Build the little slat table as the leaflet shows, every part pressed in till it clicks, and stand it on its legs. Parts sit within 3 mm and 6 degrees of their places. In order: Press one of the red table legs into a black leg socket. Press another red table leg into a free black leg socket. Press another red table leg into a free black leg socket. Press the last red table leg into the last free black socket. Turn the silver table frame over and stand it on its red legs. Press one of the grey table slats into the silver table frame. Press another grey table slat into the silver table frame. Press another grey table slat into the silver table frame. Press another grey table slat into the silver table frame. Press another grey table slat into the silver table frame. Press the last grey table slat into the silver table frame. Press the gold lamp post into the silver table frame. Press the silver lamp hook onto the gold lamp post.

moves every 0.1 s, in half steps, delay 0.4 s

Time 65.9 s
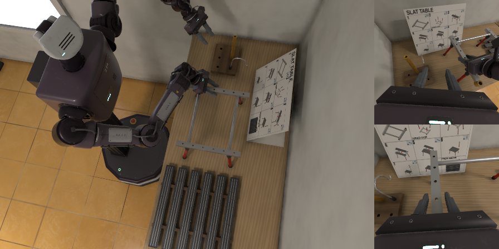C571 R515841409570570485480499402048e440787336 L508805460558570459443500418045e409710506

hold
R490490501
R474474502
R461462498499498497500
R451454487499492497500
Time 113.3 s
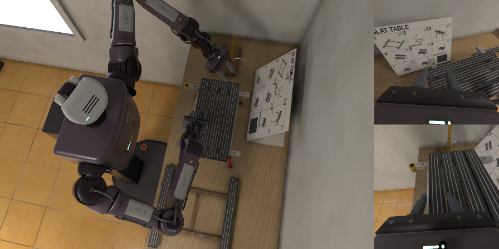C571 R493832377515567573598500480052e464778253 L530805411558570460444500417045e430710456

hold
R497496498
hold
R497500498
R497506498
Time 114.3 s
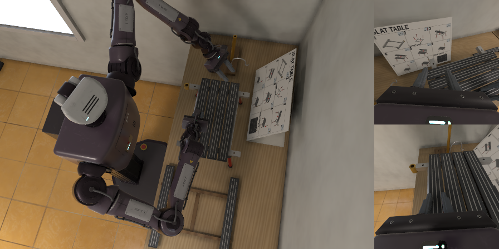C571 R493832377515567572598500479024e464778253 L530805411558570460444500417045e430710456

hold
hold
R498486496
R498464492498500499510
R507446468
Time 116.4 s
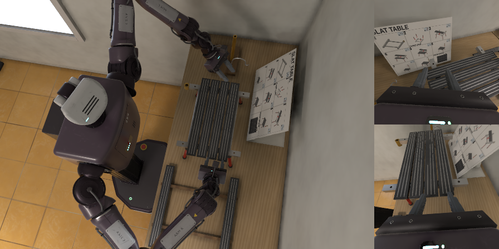C571 R512830314514571569598500480055e444763219 L530805411559570460444500417045e430710456

R519546410497502501500
R515550412497502501500
R516552415
R513556415497500501500
R512558417496500499500
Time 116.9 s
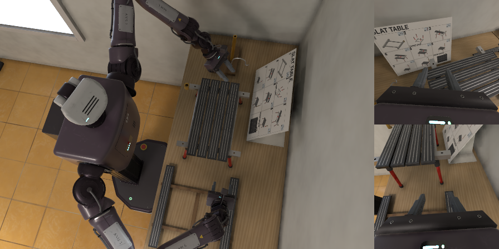C571 R519842289514572568598500480056e442763217 L530805411559570460444500417045e430710456

R512558424
R508556433497500501500e538510537
R504546455e533508534
R504534476e523510527
R498520492e513508516
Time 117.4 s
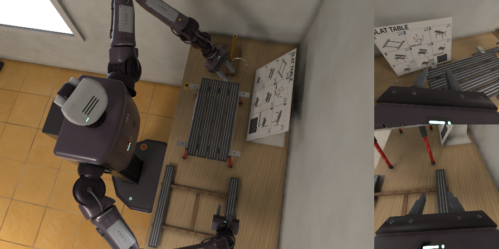C571 R523856267514573567598500480056e446765221 L530805411559570460444500417045e430710456

Re504504508
hold
hold
R502516511
R504534522
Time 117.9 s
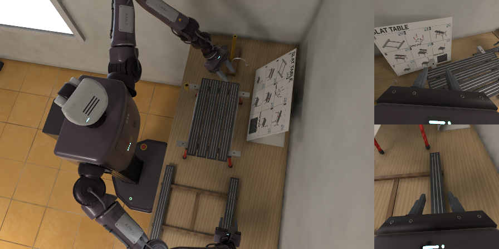C571 R525867256513574566598500480056e453767227 L530805411558570460444500417045e430710456

R501538520
R499532509
R498518503
hold
R497498498
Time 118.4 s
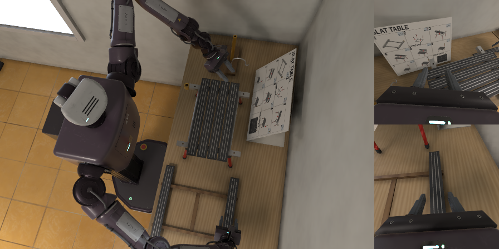C571 R526872259513574566598500480056e455772232 L530805411559570460444500417045e430710456

R497498498498500499460
R498500499498500499460
R497500501500500500460
R497500501500500500460
R496498499500500500490
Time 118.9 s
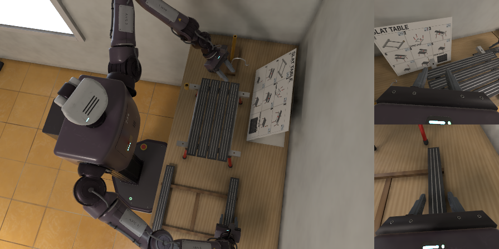C571 R526876260514574566598500480056e455773234 L530805411559570460444500417045e430710456

R496498499500500500490
R497498501500500500490
hold
hold
hold
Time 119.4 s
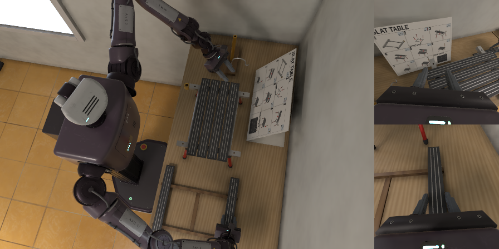C571 R526876260514574565598500480043e456774234 L530805411559570460444500417045e430710456

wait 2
R496478499
R498454503
R512436518
R525428538
R534428554
R538432566
R536438572
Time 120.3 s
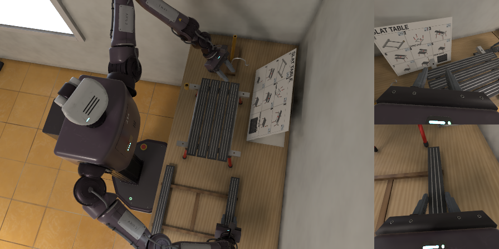C571 R527870261514575565598500479043e454768229 L530805411558570460444500417045e430710456

R534442575
R532444579
R530448582
R528450584
R526452584
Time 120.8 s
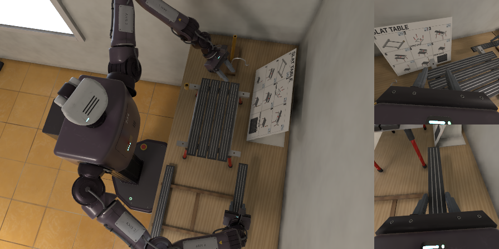C571 R537852278514575565598500480043e459760231 L530805411558570460444500417045e430710456

R522454586
R517458590
R510462593501500498500
R505468594
R499474595
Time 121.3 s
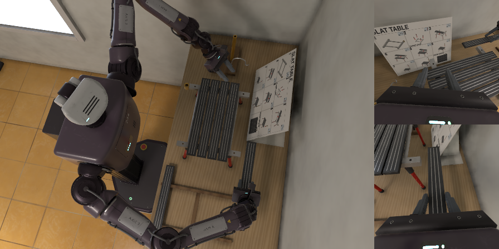C571 R545839299514575565598500480043e465757238 L530805411558570460444500417045e430710456

R494476597
R485480598
R479486597
R475490596
R473492595
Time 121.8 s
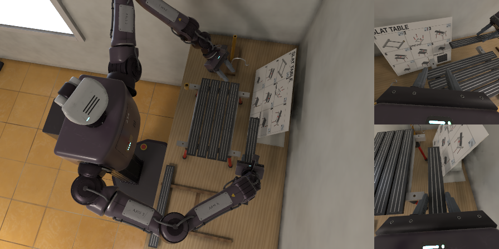C571 R548830328514574565598500480043e472755252 L530805411558570460444500417045e430710456

R474492590
R476494583
R482502560
R488508536
R493506514
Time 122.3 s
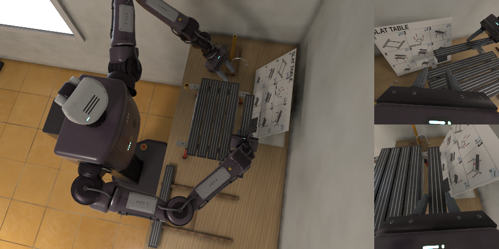C571 R543827356514574565598500480043e476756265 L530805411559570460444500417045e430710456

hold
R496498495
hold
hold
hold
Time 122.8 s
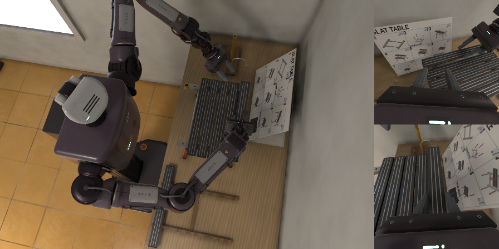C571 R540828368514574565598499480043e476758272 L530805411558570460444500417045e430710456

R498508496
R497516493
R496516495
R498512496
R497506501
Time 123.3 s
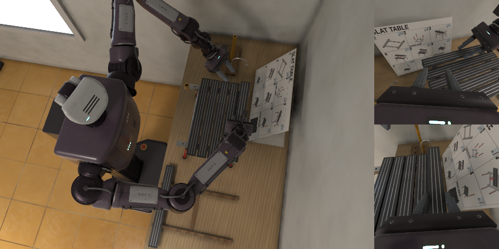C571 R540829368514574565598499480043e476758272 L530805411558570460444500417045e430710456

hold
hold
R497500498500500500514
R497500498500500500508
hold
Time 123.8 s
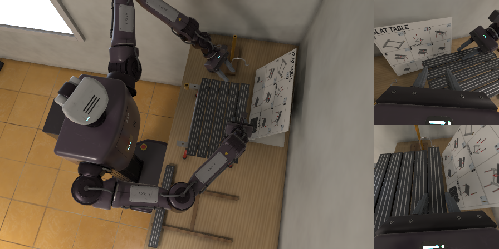C571 R541832368514574565598499480043e476760273 L530805411558570460444500417045e430710456

hold
hold
hold
R497496498
R497492498
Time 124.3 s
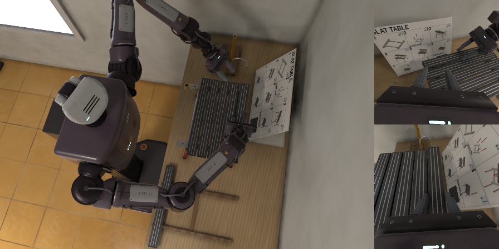C571 R540832368514574565598500480051e476760273 L530805411558570460444500417045e430710456

R497488498
hold
hold
R497498498500500500473
hold
hold
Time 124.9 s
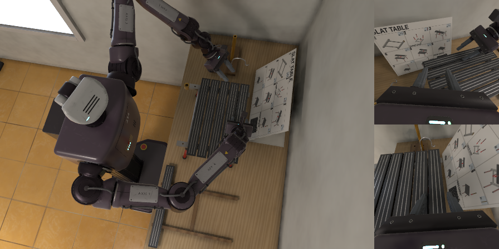C571 R541831368514574565598499480051e476759272 L530805411558570460444500417045e430710456

hold
hold
hold
hold
R497504498
R497510498
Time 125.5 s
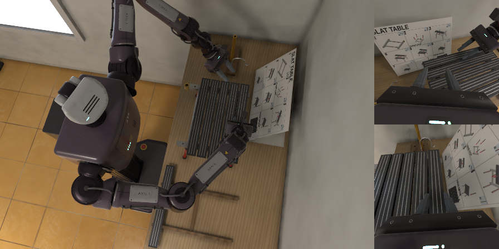C571 R541831368514575565598500480024e476759272 L530805411558570460444500417045e430710456

R497512498
R497508498
R495506497
hold
hold
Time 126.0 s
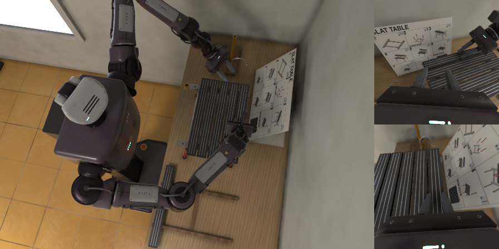C571 R541833368514574565598500480024e476760273 L530805411559570460444500417045e430710456

R495484497
R490464493500500500506
R474454473
R454460446503500499514
R441474427
R435486421503500499516
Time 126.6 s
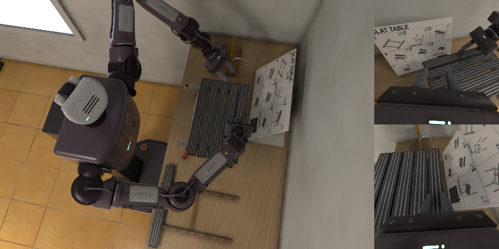C571 R540832368514574565598500480024e476759272 L530805411558570460444500417045e430710456

R435494421503500499500
R434498422503498499505
R432502426503498499500
R430506425503500499504
R430512425
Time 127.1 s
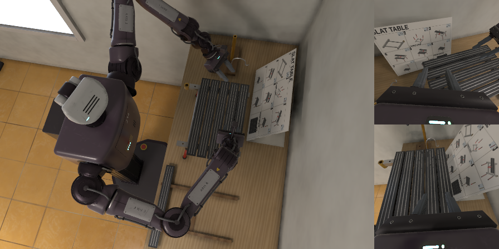C571 R527823351515573567598499479045e468758244 L530805411559570460444500417045e430710456

R429516426503498502500
R427520430
R427526432503500499500
R428532435503500499500
R427534437503500499505
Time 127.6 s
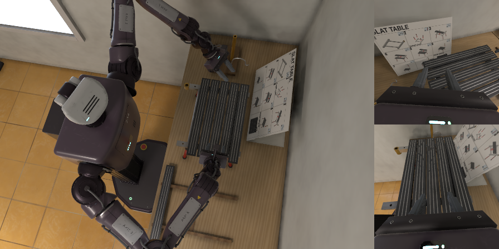C571 R508825330515571568598499479054e451759222 L530805411559570460444500417045e430710456

R428536438503500499500
R428538438
R428540438503498499500
R430542439504500501497
R430544439
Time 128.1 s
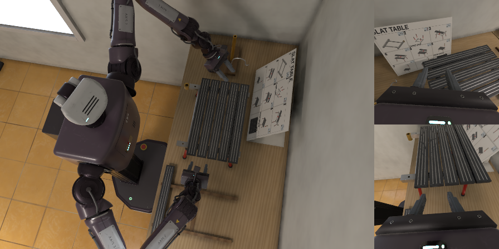C571 R490832314515570570598499479054e433759211 L530805411558570460444500417045e430710456

R432544440
R432546440503500499500
R432548440
R432548443
R434548444503500499500
